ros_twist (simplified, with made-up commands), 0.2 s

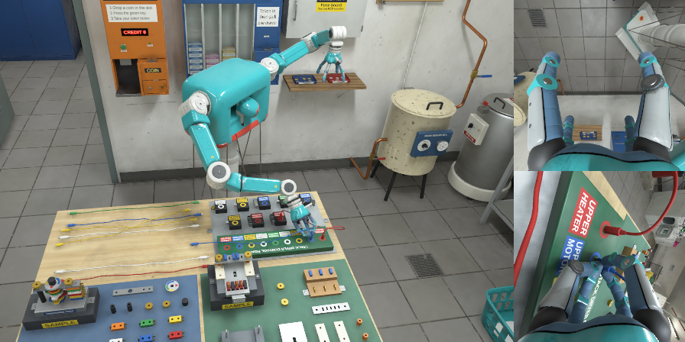R 657 -273 52, 70 -18 -69, 29 -81 51, 2, tips 0 -3 120, 13 0 121, 0 13 121, -5 0 123. L 326 426 425, 0 0 -100, 0 -100 0, 126, tips 0 73 123, 73 0 123, 0 -73 123, -73 0 123. Base. Camera 1132 -1393 1267, -45 66 -60, 81 59 4

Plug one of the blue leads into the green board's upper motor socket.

right_twist: {linear: {x: -0.001, y: 0.000, z: -0.032}, angular: {x: 0.00, y: 0.00, z: 0.00}}
right_gripper: {position: 0.000}
right_thumb: {thumb_x: 0.000, thumb_y: 0.000, thumb_z: 0.000}
right_index: {index_x: 0.000, index_y: 0.000, index_z: 0.000}
right_middle: {middle_x: 0.000, middle_y: 0.000, middle_z: 0.000}
right_ring: {ring_x: 0.000, ring_y: 0.000, ring_z: 0.000}
left_twist: {linear: {x: -0.002, y: 0.000, z: 0.000}, angular: {x: 0.00, y: 0.00, z: 0.00}}
left_gripper: {position: 0.126}
left_thumb: {thumb_x: 0.000, thumb_y: 0.000, thumb_z: 0.000}
left_index: {index_x: 0.000, index_y: 0.000, index_z: 0.000}
left_middle: {middle_x: 0.000, middle_y: 0.000, middle_z: 0.000}
left_ring: {ring_x: 0.000, ring_y: 0.000, ring_z: 0.000}
cmd_vel: {linear: {x: 0.000, y: 0.000}, angular: {z: 0.00}}
